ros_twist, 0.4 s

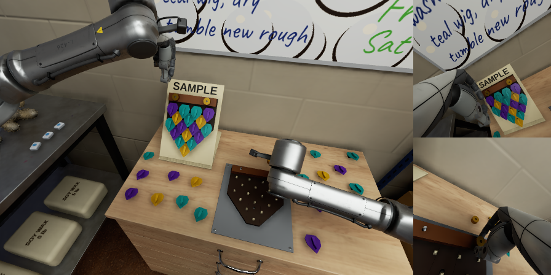R 595 -195 43, -1 1 -100, 90 -43 -1, 11, tips 15 31 134, 17 67 135, 8 48 68, -11 46 60. L 654 162 362, 0 0 -100, -100 0 0, 5, tips 17 -35 122, 19 -66 124, 7 -47 80, -11 -44 71. Base. Camera 137 8 636, 72 7 -69, 9 -100 0

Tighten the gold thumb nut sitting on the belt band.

right_twist: {linear: {x: 0.002, y: 0.001, z: 0.001}, angular: {x: -0.01, y: 0.01, z: 0.74}}
right_gripper: {position: 0.012}
right_thumb: {thumb_x: -0.003, thumb_y: -0.025, thumb_z: 0.005}
right_index: {index_x: -0.002, index_y: 0.013, index_z: 0.003}
right_middle: {middle_x: 0.000, middle_y: 0.000, middle_z: 0.000}
right_ring: {ring_x: 0.000, ring_y: 0.000, ring_z: 0.000}
left_twist: {linear: {x: 0.001, y: 0.001, z: 0.000}, angular: {x: 0.00, y: 0.00, z: 0.00}}
left_gripper: {position: 0.005}
left_thumb: {thumb_x: 0.000, thumb_y: 0.000, thumb_z: 0.000}
left_index: {index_x: 0.000, index_y: 0.000, index_z: 0.000}
left_middle: {middle_x: 0.000, middle_y: 0.000, middle_z: 0.000}
left_ring: {ring_x: 0.000, ring_y: 0.000, ring_z: 0.000}
cmd_vel: {linear: {x: 0.000, y: 0.000}, angular: {z: 0.000}}
